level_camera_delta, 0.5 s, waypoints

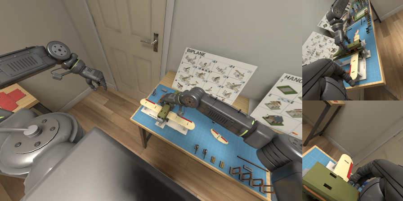R 85 512 347, -5 99 9, -77 -10 63, 34, tips 12 11 104, 20 56 105, 5 58 105, -8 36 47, -18 35 43. L -250 393 371, 0 100 0, -100 0 3, 22, tips 12 -15 104, 13 -64 105, 5 -37 62, -8 -34 55, -18 -33 50. Base. Head 32 53. Camera 1436, 0 79 61, 100 0 0

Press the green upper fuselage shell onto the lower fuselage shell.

R500514499499499501485t500516497i499495499m500491497r500499501l500499501 L501500500500500500501t500500500i500500500m500500500r500500500l500500499 B500500500
